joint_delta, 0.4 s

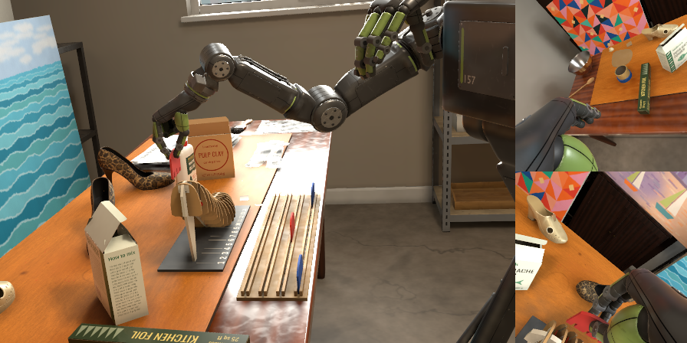R joints 58 14 -11 68 -2 -88 29, 679 -316 270, 6 -3 -100, 87 -50 6, 0, tips 15 39 124, 24 53 125, 6 53 125, -10 42 56, -22 42 51. L joints 115 50 -76 114 85 -98 63, 443 184 484, 0 0 -100, -100 0 0, 96, tips 15 12 123, 21 -106 124, 4 -106 125, -13 -107 122, -28 -104 102. Torso joints 456. Base. Camera 967 943 625, -34 -89 -31, -92 38 -8

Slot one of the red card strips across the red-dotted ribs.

R502494492486485501513500t502516494i498491496m500493496r500499500l500500500 L500500500499500500499500 B500500500
